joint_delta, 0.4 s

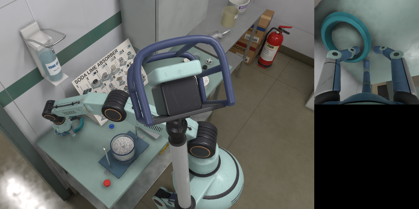R joints -25 59 51 -13 61 -89, 606 253 23, 7 -12 -99, -50 86 -14, 38, tips 0 -27 147, 24 14 147, -23 13 147. Torso joints 247. Base. Camera -225 551 1283, 37 -47 -80, -78 -62 0

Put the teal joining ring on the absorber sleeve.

R501500504499496500494t500503500i496498500m504498500
